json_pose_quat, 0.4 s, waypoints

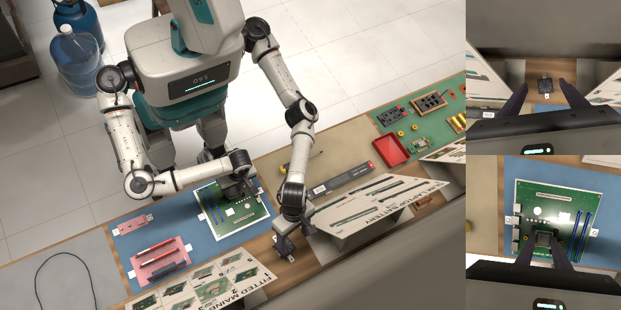R 411 16 32, 1 0 -100, -1 -100 0, 39. L 675 86 139, 34 6 -94, 17 -99 0, 84. Base. Camera 769 -303 1335, -34 27 -90, 46 89 9
{"right": {"position": [0.411, 0.016, 0.032], "rotation": [0.001, -1.000, 0.007, -0.003], "gripper": 0.039}, "left": {"position": [0.675, 0.086, 0.139], "rotation": [0.015, -0.981, -0.084, -0.173], "gripper": 0.084}, "base": [0.000, 0.000, 0.000]}

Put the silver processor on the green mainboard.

{"right": {"position": [0.408, 0.015, 0.034], "gripper": 0.049}, "left": {"position": [0.671, 0.085, 0.150], "rotation": [0.016, -0.981, -0.084, -0.176]}, "base": [0.000, 0.000, -0.001]}
